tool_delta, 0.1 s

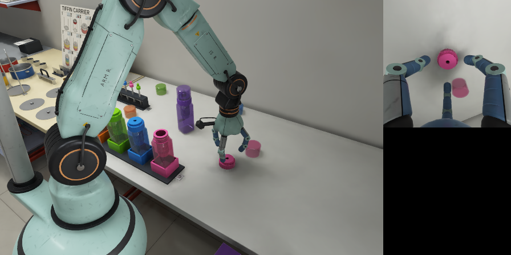R 92 605 693, 0 100 0, 41 0 91, 75, tips 0 -46 146, 40 23 147, -39 23 146. Base. Camera 671, -3 59 81, 100 5 0

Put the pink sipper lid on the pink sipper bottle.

R500500507500500500500t500500500i500500500m500500500
